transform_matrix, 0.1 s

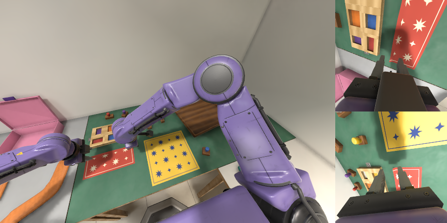R 466 48 86, 34 -1 -94, -94 0 -34, 37. L 468 270 84, 33 0 -94, -94 1 -33, 37. Base. Camera 125 -24 618, 66 -22 -72, -32 -95 0
right matrix: -0.006 -0.941 0.338 0.466 -1.000 0.004 -0.006 0.048 0.004 -0.338 -0.941 0.086; gripper: 0.037
left matrix: -0.007 -0.943 0.332 0.468 -1.000 0.007 -0.003 0.270 0.001 -0.332 -0.943 0.084; gripper: 0.037
base: 0.000 0.000 0.000

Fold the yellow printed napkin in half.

right matrix: -0.005 -0.967 0.255 0.444 -1.000 0.004 -0.004 -0.023 0.003 -0.255 -0.967 0.091; gripper: 0.041
left matrix: -0.006 -0.969 0.248 0.446 -1.000 0.006 -0.002 0.199 0.000 -0.248 -0.969 0.090; gripper: 0.041
